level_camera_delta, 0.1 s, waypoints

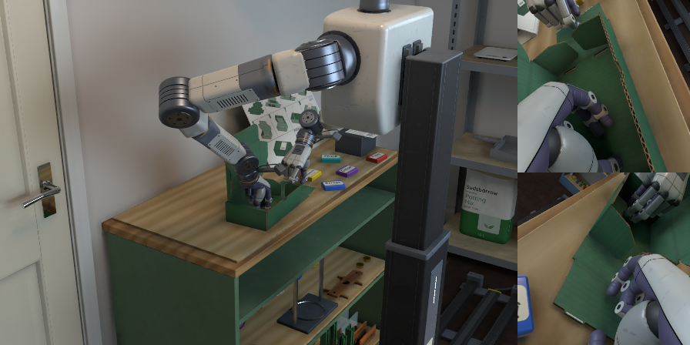R 124 892 2074, -6 99 -9, -48 -10 -87, 26, tips 16 19 107, 16 75 107, 6 44 75, -9 40 66, -21 39 59. L 3 875 1835, 0 100 -9, -33 -9 -94, 32, tips 15 -24 124, 23 -73 125, 6 -69 125, -10 -40 66, -22 -39 60. Base. Camera 903, 0 38 93, 100 0 0

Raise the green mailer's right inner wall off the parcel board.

R496508495499501499500t500500500i500501500m500500500r499500501l500500500 L498514498496500501516t499500500i504485502m501484505r500500500l500500500 B500500500
